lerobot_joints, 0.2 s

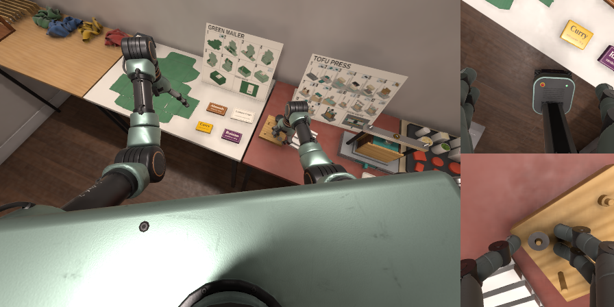R joints 18 9 63 8 -81 -32, 506 -311 39, 0 0 -100, 89 47 0, 36, tips 0 -27 145, 12 26 146, -12 26 147. L joints 37 -6 76 -5 -113 92, 589 193 265, 0 0 -100, 0 -100 0, 126, tips 0 75 145, 12 -74 147, -12 -74 147. Torso joints 945. Base. Camera 113 -7 832, 39 -4 -92, -11 -99 0
{"right_j1.pos": 18.1, "right_j2.pos": 8.5, "right_j3.pos": 63.0, "right_j4.pos": 8.2, "right_j5.pos": -81.2, "right_j6.pos": -31.7, "right_grip.pos": 28, "right_thumb_x.pos": 0.0, "right_thumb_y.pos": -27.0, "right_thumb_z.pos": 145.2, "right_index_x.pos": 11.5, "right_index_y.pos": 26.1, "right_index_z.pos": 146.4, "right_middle_x.pos": -11.5, "right_middle_y.pos": 25.7, "right_middle_z.pos": 146.6, "left_j1.pos": 36.5, "left_j2.pos": -6.0, "left_j3.pos": 76.3, "left_j4.pos": -5.2, "left_j5.pos": -112.8, "left_j6.pos": 91.6, "left_grip.pos": 100, "left_thumb_x.pos": 0.0, "left_thumb_y.pos": 75.1, "left_thumb_z.pos": 145.4, "left_index_x.pos": 11.5, "left_index_y.pos": -74.1, "left_index_z.pos": 146.5, "left_middle_x.pos": -11.5, "left_middle_y.pos": -74.1, "left_middle_z.pos": 146.5, "t1.pos": 945.0, "forward.pos": 0.0, "left.pos": 0.0, "turn_left.pos": 0.0}

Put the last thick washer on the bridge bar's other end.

{"right_j1.pos": 18.1, "right_j2.pos": 8.5, "right_j3.pos": 63.0, "right_j4.pos": 8.2, "right_j5.pos": -81.2, "right_j6.pos": -31.7, "right_grip.pos": 22, "right_thumb_x.pos": 0.0, "right_thumb_y.pos": -23.0, "right_thumb_z.pos": 145.2, "right_index_x.pos": 11.5, "right_index_y.pos": 21.1, "right_index_z.pos": 146.4, "right_middle_x.pos": -11.5, "right_middle_y.pos": 20.7, "right_middle_z.pos": 146.6, "left_j1.pos": 36.6, "left_j2.pos": -6.0, "left_j3.pos": 76.2, "left_j4.pos": -5.2, "left_j5.pos": -112.8, "left_j6.pos": 91.6, "left_grip.pos": 100, "left_thumb_x.pos": 0.0, "left_thumb_y.pos": 75.2, "left_thumb_z.pos": 145.4, "left_index_x.pos": 11.5, "left_index_y.pos": -74.1, "left_index_z.pos": 146.5, "left_middle_x.pos": -11.5, "left_middle_y.pos": -74.1, "left_middle_z.pos": 146.5, "t1.pos": 945.0, "forward.pos": 0.2, "left.pos": -0.2, "turn_left.pos": 0.0}
